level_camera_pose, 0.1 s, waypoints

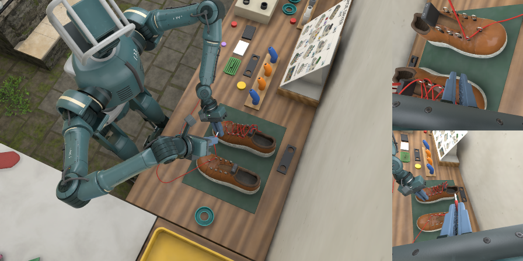R 33 970 420, 66 62 41, 75 -50 -44, 4. L 74 1279 588, 33 77 -55, -79 54 28, 8. Base. Camera 1392, -2 90 43, 100 2 0
R508742355566562541575450456004 L519820397533577445421554528008 B500500500

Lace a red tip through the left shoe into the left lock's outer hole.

R506730348574555540568443453000
